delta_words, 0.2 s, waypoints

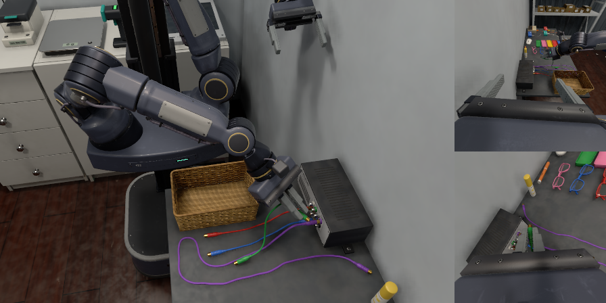R 162 647 417, 62 70 -36, -68 24 -69, 10. L 188 448 788, 18 43 -88, -98 7 -16, 110. Camera 1571, 0 73 68, 100 0 0

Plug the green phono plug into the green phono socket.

R left 1 up 1 away 9 ccw 9 tipright 2 close 10 L right 0 tipaway 0
